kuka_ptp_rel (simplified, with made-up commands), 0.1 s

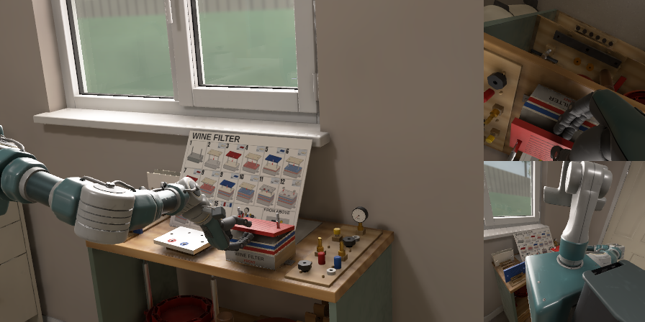R joints 64 74 -82 111 45 -43 -131, 594 -306 101, 98 11 -18, -18 -1 -98, 13, tips 15 32 124, 24 60 125, 7 61 125, -10 43 56, -22 42 51. Torso joints 624. Base. Camera -225 -1524 701, 54 80 -27, 82 -57 -7

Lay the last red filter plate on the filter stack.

PTP_REL {A1 -0.59, A2 0.90, A3 0.33, A4 1.39, A5 -0.64, A6 -0.01, A7 2.57}
GRIP(14.4)
SET_middle({middle_x 0.0, middle_y 1.4, middle_z 0.0})
